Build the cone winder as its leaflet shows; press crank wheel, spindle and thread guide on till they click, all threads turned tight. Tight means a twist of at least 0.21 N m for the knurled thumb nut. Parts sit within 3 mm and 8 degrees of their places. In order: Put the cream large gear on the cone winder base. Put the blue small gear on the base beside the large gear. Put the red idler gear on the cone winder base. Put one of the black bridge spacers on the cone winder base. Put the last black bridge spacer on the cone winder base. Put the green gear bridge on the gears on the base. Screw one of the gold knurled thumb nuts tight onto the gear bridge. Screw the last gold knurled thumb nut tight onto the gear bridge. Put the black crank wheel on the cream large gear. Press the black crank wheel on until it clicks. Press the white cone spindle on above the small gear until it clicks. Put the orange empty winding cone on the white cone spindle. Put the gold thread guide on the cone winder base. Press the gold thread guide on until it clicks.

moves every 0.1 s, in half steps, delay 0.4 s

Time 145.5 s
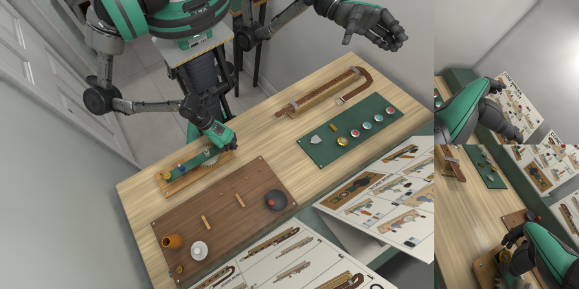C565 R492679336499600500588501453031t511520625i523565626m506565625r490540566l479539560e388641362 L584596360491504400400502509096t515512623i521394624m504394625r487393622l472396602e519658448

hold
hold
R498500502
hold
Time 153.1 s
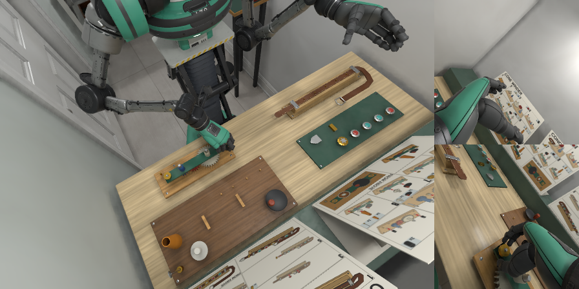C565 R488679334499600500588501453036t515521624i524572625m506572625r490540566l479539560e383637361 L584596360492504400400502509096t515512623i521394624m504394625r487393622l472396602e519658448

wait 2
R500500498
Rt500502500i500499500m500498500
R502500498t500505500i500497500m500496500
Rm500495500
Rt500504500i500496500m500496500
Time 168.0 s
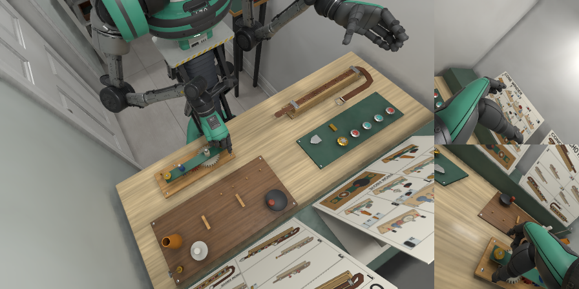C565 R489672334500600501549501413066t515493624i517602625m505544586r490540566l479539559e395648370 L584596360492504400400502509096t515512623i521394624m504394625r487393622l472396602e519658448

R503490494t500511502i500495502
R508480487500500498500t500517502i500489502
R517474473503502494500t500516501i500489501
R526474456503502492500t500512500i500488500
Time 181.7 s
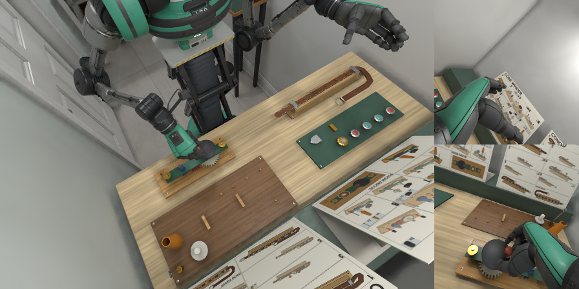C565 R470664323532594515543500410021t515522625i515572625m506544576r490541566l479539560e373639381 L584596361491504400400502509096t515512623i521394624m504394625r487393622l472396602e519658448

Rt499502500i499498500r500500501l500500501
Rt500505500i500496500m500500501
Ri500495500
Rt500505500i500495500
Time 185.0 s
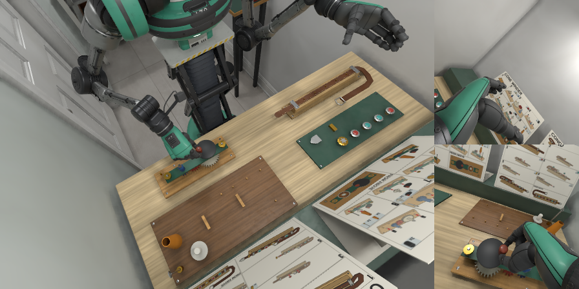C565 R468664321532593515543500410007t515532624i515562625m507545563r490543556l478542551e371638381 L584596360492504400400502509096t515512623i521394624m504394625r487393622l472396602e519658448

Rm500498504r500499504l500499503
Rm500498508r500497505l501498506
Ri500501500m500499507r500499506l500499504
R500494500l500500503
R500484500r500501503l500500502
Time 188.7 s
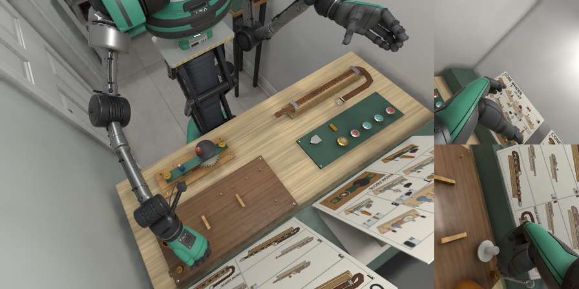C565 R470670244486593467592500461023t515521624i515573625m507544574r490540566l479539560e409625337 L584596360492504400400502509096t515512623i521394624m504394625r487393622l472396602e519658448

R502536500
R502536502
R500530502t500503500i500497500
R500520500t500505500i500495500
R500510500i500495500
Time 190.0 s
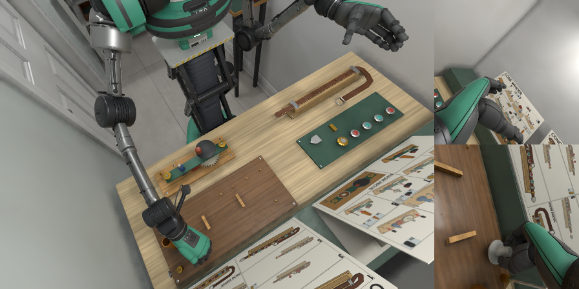C565 R471681244486593466592500461011t516528624i515564626m507544574r490540566l479539560e411627339 L584596360492504400400502509096t515512623i521394624m504394625r487393622l472396602e519658448

Rt503526490i505476489l501500497
Ri504477490m500500497r500500497l501501497
R500498500i504476490m500500497r500500497l501501497
R500486500i504476490m500500497r500500497
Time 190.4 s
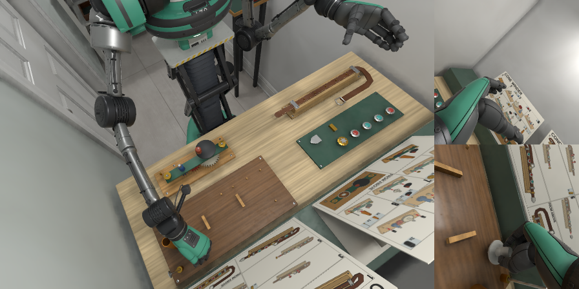C565 R471681244486593466592500461008t515529625i516561626m506544574r490540566l478539559e411627339 L584596360492504400400502509096t515512623i521394624m504394625r487393622l472396602e519658448

R500476502i496476489m500500497r500500497l500500498
R497454506t506523492m500500497r500500497l500500498
R495438515
R490428533i504476490m500500497r500501498l500501498
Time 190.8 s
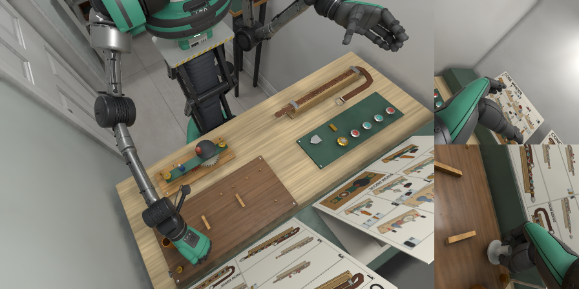C565 R471681244486593466592499461005t515532624i524560625m506544570r490540562l479540555e411627339 L584596360492504400400502509096t515512623i521394624m504394625r487393622l472396602e519658448

R487428550
R481438572502498500500
R476450587502496500500t505523491i495475488m500501498r499501499l500501499
R474464597502496500500t510522492i493475488
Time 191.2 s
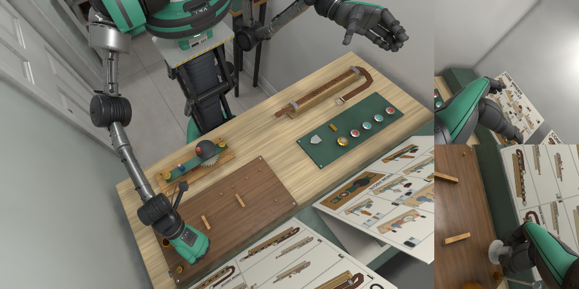C565 R470672245486593466592499461006t516531624i515561625m507544566r490540558l479540553e407626338 L584596360491504400400502509096t515512623i521394624m504394625r487393622l472396602e519658448

R471476600502496500500
R469488602502496500500t512524491i502477490r500502499
R471496604504496501500t504525490i504478491
R470500606504496501500
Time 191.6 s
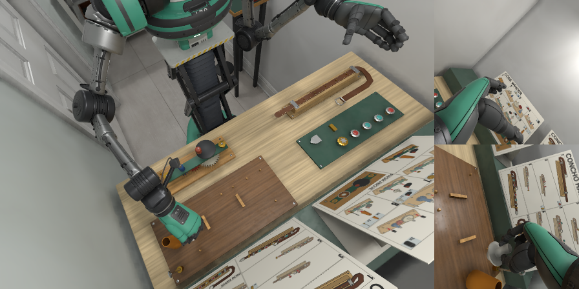C565 R466659259486593465592499462003t510534623i525559625m507544563r490541557l479541551e392625343 L584596360491504400400502509096t515512623i521394624m504394625r487393622l472396602e519658448

R470500606502496500500t497524491
R474502599502496500500
R479506590504494501500t496522492i504477490e456464541
R482508574e473508550
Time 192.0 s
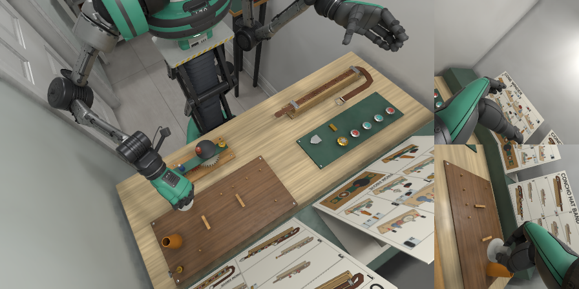C565 R460655281487593465593500464006t523531624i516560625m507545562r490543556l478542551e374620352 L584596360491504400400502509096t515512623i521394624m504394625r487393622l472396602e519658448

R483512560502498500500i502475489
R486512540t501523491i496474488
R492510521t506523492
R497506508t507523491i501475488
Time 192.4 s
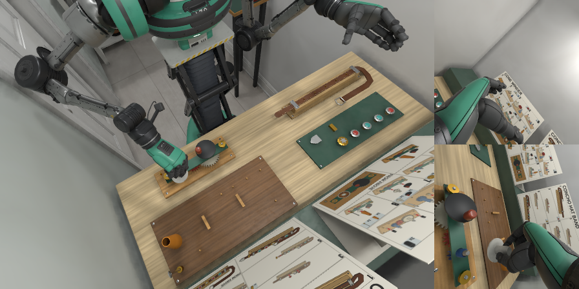C565 R454656301488593465595500468006t522532624i518561626m507545562r490543556l478542551e361608360 L584596361491504400400502509096t515512623i521394624m504394625r487393622l472396602e519658448

hold
hold
hold
hold
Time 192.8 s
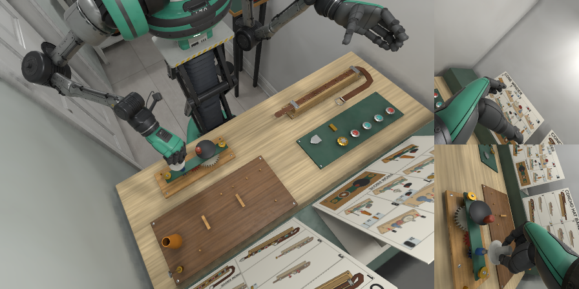C565 R451658310488593465595500468006t515532624i519561626m507545562r490543556l478542551e358612369 L584596361491504400400502509096t515512623i521394624m504394625r487393622l472396602e518658448

R500502502496500499500
R498508502491500494500
R498510502
R498510502496500497500
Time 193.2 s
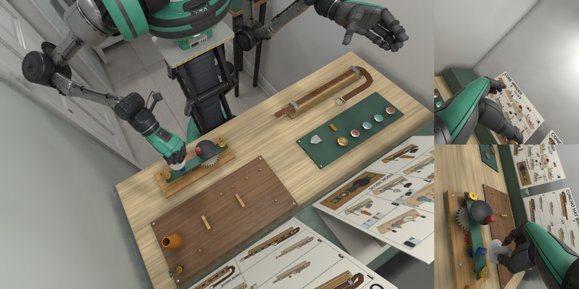C565 R451658311488593465595500468007t518531624i520560625m507545562r490543556l478542551e357612369 L584596360491504400400502509096t515512623i521394624m504394625r487393622l472396602e518658448

R500510500
R500512500
R500512500
R500512500
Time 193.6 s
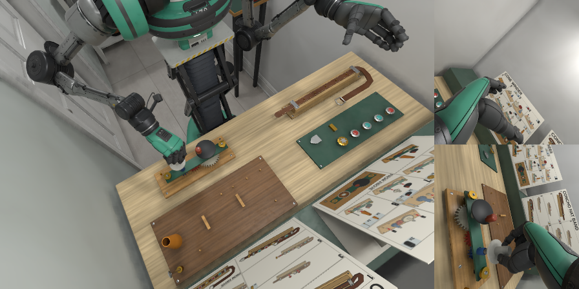C565 R451660311490592462595497468007t518531624i520560625m507545562r490543556l478542551e357615373 L584596360491504400400502509096t515512623i521394624m504394625r487393622l472396602e518658448

R500510500t504524491i500476489
R500510500
R500512500
R500512502
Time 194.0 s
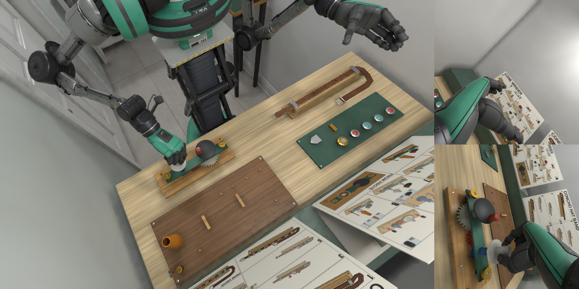C565 R451662311491592461595496468007t518531624i520560625m507545562r490543556l478542551e357616374 L584596360492504400400502509096t515512623i521394624m504394625r487393622l472396602e518658448

R500498500
hold
hold
hold
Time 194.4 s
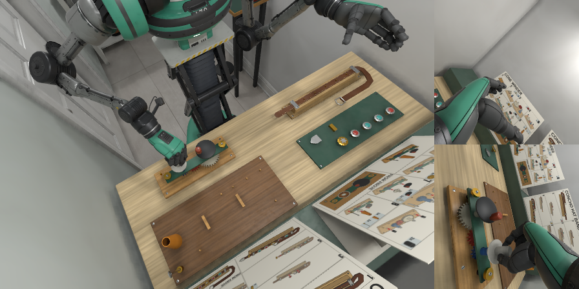C565 R451664310491592461595496468007t518531624i518560625m507545562r490543556l478542551e357616374 L584596361491504400400502509096t515512623i521394624m504394625r487393622l472396602e518658448

hold
hold
R500502500t504533485i504468484m500500501
R500508500t505538481i506464479
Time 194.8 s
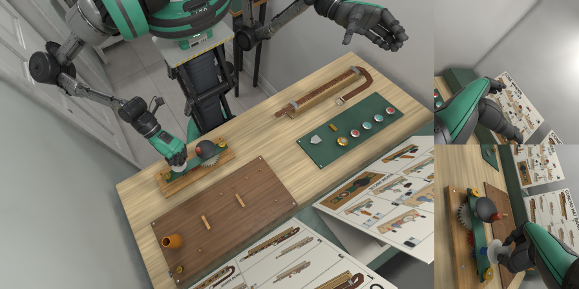C565 R451664310491592461595496468007t519531624i518560625m507545562r490543556l478542551e357616374 L584596360491504400400502509096t515512623i521394624m504394625r487393622l472396602e518658448

R500514500t505540480i507462478
R500516500
R498520500
R498522498
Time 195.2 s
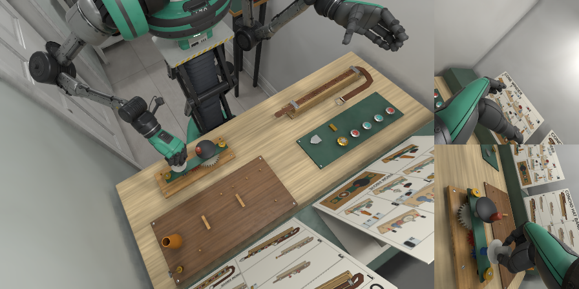C565 R451664311491592461595496468006t519531624i517560625m507545562r490543556l478542551e357616374 L584596361492504400400502509096t515512623i521394624m504394625r487393622l472396602e518658448

R498524498t503538481
hold
R498524498
hold
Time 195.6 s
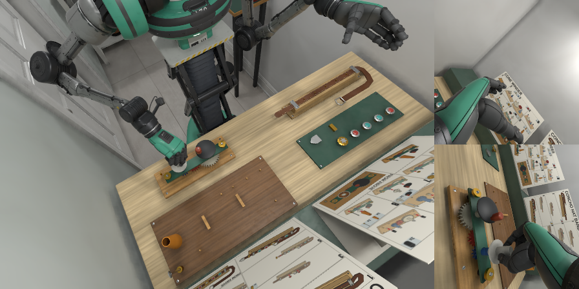C565 R451664311491591460595496468005t518532624i515560625m507545563r490543556l478542551e357617374 L584596361491504400400502509096t515512623i521394624m504394625r487393622l472396602e518658448

hold
hold
R499498496
R499496496
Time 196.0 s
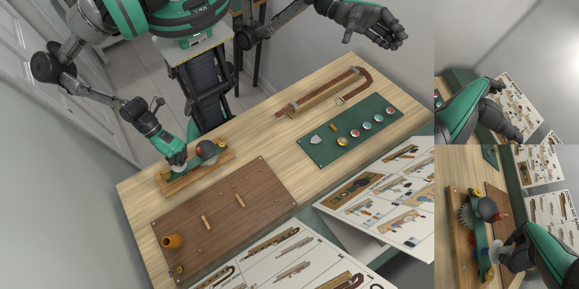C565 R451665311491591460595496468005t516533624i515561625m507545563r490543556l478542551e358617374 L584596361491504400400502509096t515512623i521394624m504394625r487393622l472396602e518658448

R499496494
R500490498
R500486502
R502486502
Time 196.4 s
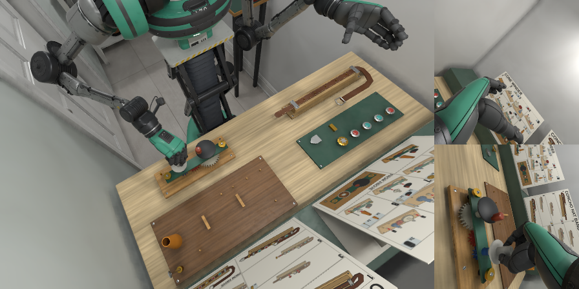C565 R451664311491592461595496468005t516533624i515561625m507545563r490543556l478542551e357617374 L584596361492504400400502509096t515512623i521394624m504394625r487393622l472396602e518658448

hold
hold
R500500498
R500504500
